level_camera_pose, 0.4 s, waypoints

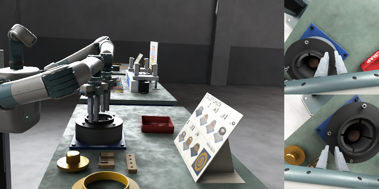R -205 384 1275, -1 100 0, 64 1 77, 21. L -178 384 1476, 0 100 0, 58 0 82, 21. Base. Camera 520, 1 20 98, 100 -5 0
R449596569499600500564501577021 L456596619500600500558500582021 B500500500

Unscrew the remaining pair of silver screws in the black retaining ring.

R463596571500600500598500482021 L442596617500600501600500491021
